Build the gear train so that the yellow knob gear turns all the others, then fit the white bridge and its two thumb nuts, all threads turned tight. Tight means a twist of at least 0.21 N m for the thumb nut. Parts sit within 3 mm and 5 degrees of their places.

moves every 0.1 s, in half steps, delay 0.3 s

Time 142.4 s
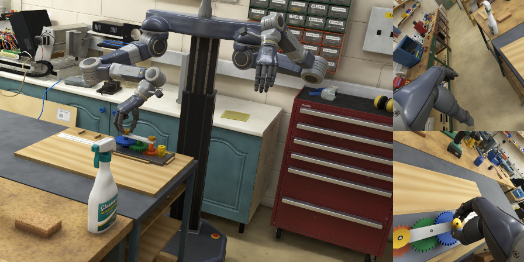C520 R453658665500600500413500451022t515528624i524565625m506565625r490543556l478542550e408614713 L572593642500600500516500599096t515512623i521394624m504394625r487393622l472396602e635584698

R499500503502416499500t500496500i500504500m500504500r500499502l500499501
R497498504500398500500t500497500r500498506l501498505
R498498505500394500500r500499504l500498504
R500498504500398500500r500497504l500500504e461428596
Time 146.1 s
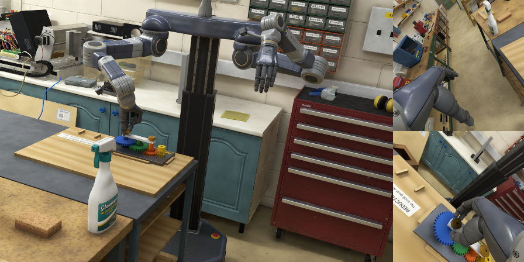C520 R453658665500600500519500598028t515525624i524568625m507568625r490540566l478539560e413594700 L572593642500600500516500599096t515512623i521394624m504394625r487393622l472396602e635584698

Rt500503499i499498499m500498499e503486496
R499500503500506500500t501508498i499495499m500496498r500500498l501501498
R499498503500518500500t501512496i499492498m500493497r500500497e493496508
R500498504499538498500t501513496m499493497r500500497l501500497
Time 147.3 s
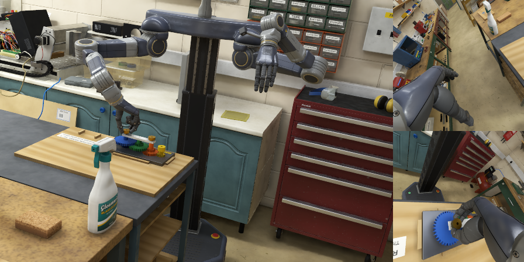C520 R453658665500600500593500536020t515529624i524564626m506564626r490540559l479540554e398597723 L572593642500600500516500599096t515512623i521394624m504394625r487393622l472396602e635584698

R499500503497592499500t501513496r499501499l500501498
R499500503498582501500e490452540
R499500503500572500500
R499500503500564500500r500502499
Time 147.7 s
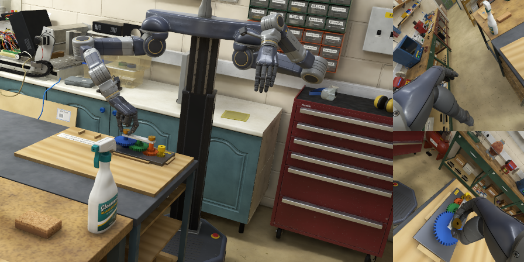C520 R453658665500600500591500459020t515530624i524564626m506565626r490541557l479541552e392593742 L572593642500600500516500599096t515512623i521394624m504394625r487393622l472396602e635584698

R499500503500558500500e501462497
R499500503500554500500
R500500504500560500500
R501500502500566500500
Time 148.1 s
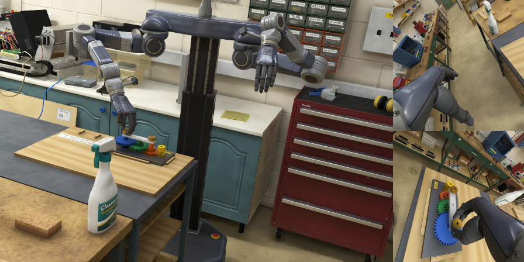C520 R453658665500600500558500419020t514530624i524564626m506565626r490543556l478542551e392582744 L572593642500600500516500599096t515512623i521394624m504394625r487393622l472396602e635584698

R499500503500570500500
R499500503500582500500
R500500500500598500500e530580419
R500500500500606500500
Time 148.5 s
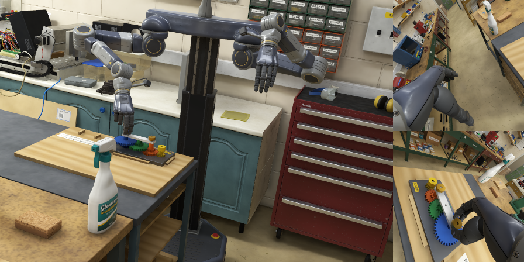C520 R453658666500600500509500400020t514530624i524564626m506565626r490543556l478542551e392593744 L572593642500600500516500599096t515512623i521394624m504394625r487393622l472396602e635584698

R500500500501606502500e559564386
R499500503503594501500e561544400
R500500504503576501500e547506418
R500500504503546501500e529484444
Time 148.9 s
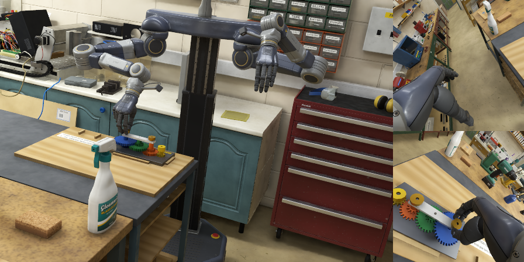C520 R454658665501600499445500416020t514529624i524564626m506564626r490543556l478542551e401610724 L572593642500600500516500599096t515512623i521394624m504394625r487393622l472396602e635584698

R500498504501518502500
hold
hold
Rt502512497m500494497e500490496
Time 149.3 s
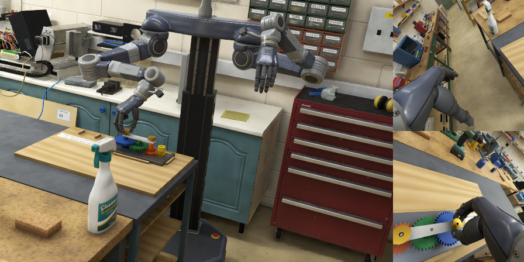C520 R454658665500600499413500450020t514529624i524564626m506564626r490543556l478542551e407610712 L572593642500600500516500599096t515512623i521394624m504394625r487393622l472396602e635585698

Rt501505499i499497499m500497499e497482495
R499498503502486499500t499500500i500501500m500501500e487468502
R499500503502468499500t500498500i500502500m500502500
R499500503500438500500t500497500i500503500m500503500e457458549
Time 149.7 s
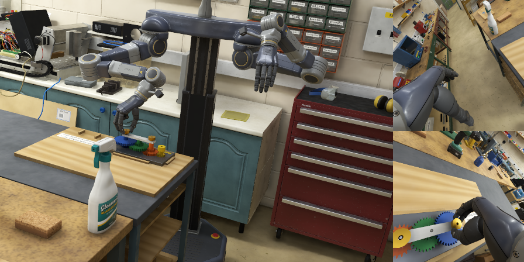C520 R454658665500600499413499451020t515529624i524564626m506564625r490543556l478542551e407608712 L572593642500600500516500599096t515512623i521394624m504394625r487393622l472396602e635584698

R499500503500408500500t500496500i500503500m500504500
R497498504500396500500t500496500i500505500m500505500r500499502l500499501
R497498504499394498500t500498500m500503500r500498506l501498505
R499498503499398498500i500502500r500499504l500499504e471426589
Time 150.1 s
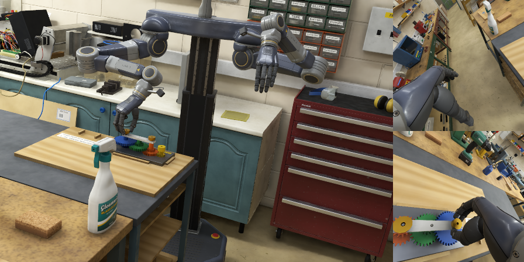C520 R454658665500600500436500424027t515526624i524567626m506567626r490543556l478542551e398599722 L572593642500600500516500599096t515512623i521394624m504394625r487393622l472396602e635584698

R501500502500404500500m501500500r500497504l501498504
R500498500499422498500r500498504l501498503e501400517
R499496498496444497500l501499503
R499496498497454499500r500500502e511446490
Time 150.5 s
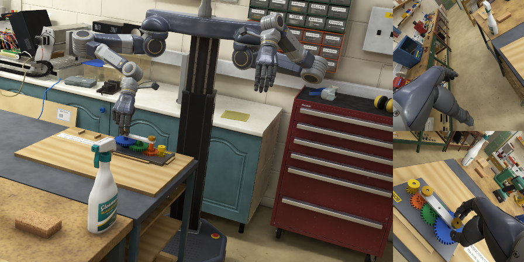C520 R453658666499600501508501400033t514523624i524571626m506571626r490542560l478540555e392582740 L571593642500600500516500599096t515512623i521394624m504394625r487393622l472396602e635584698

R498498501500458500500r500500502l500500501e506480493
R498498501500458500500l500500501
R498498501500452500500r500501501
R501498502500444500500l500501501
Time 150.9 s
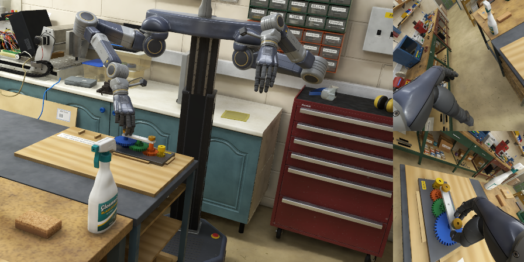C520 R453658665499600500550500413033t514523624i524571626m507571626r490540564l479539558e394570739 L572593642500600500516500599096t515512623i521394624m504394625r487393622l472396602e635584698

R502500504499438498500
R501500502499430498500e502562477
R500500500500414500500
R502498499499400503500e521538423
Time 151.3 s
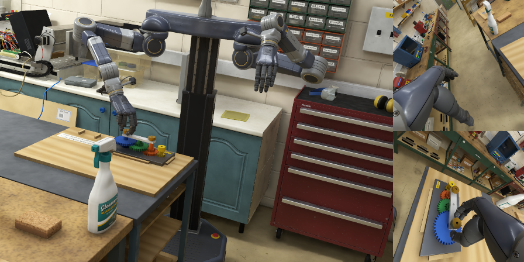C520 R453658665499600500579501438033t514523624i524571626m507571626r490540566l479539559e392584741 L572593642500600500516500599096t515512623i521394624m504394625r487393622l472396602e635584698

R503498501500394500500e531520408
R501500502500394500500
R501500502499394503500e546498405
R500500504499394503500e553488406
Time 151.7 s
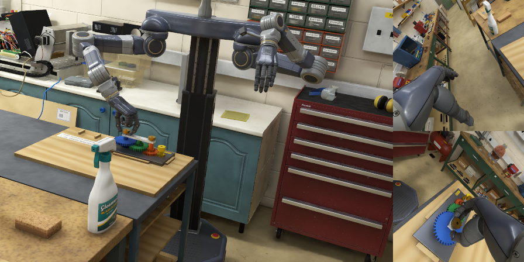C520 R453658665500600500599500512033t514523624i524571626m507571626r490540566l479539560e396592726 L571593642500600500516500599096t515512623i521394624m504394625r487393622l472396602e635584698

R499498503501394502500
R501498502501400502500e556482427
R501500502499418503500
R498498501499442503500
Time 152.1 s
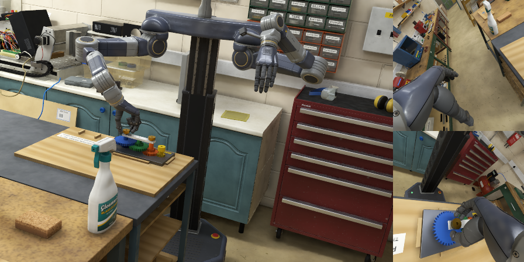C520 R453658665501600499567500574033t514523624i524571626m507571626r490540566l479539560e406592707 L572593642500600500516500599096t515512623i521394624m504394625r487393622l472396602e635584698

R499500503501470502500
hold
hold
hold
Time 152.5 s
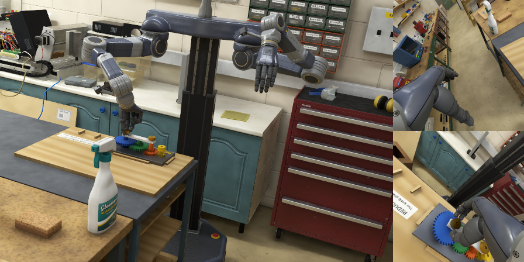C520 R454658665500600500519500598033t514523624i524571626m507571626r490540566l479539560e413589699 L572593642500600500516500599096t515512623i521394624m504394625r487393622l472396602e635585698

hold
Re499512503
Re498528505
Rt501504501i500493500m500494500e500532504
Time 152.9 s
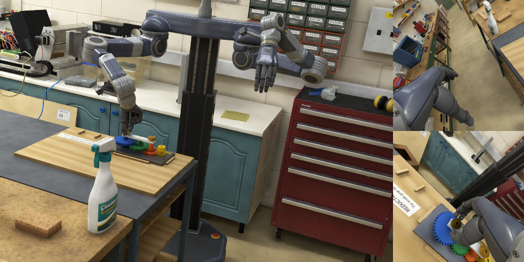C520 R453658665500600500518500598033t514523624i524571626m507571626r490540566l479539560e413589699 L572593642500600500516500599096t515512623i521394624m504394625r487393622l472396602e635585698

Rt501504501
R499498503500502500500t500505500i500493500m500494500e500492500
Rt500506499i500498499m500494499e501484497
Rt500504499i499496499m500498499
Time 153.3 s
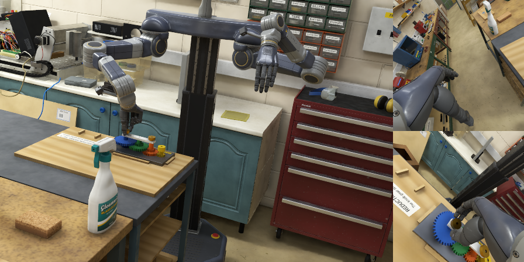C520 R453658665500600500518500598026t515526625i524566626m507567626r490540566l479539560e413594700 L572593642500600500516500599096t515512623i521394624m504394625r487393622l472396602e635584698

Rt501509497i499494498m499496498r500500499l500500499e504482494
R498498501500504500500t501514496i499492498m499494497r500500497l501500497
R498498501497516499500t501511497i499493498m500495498
R497498504497536499500r500500497l501501497e481504520
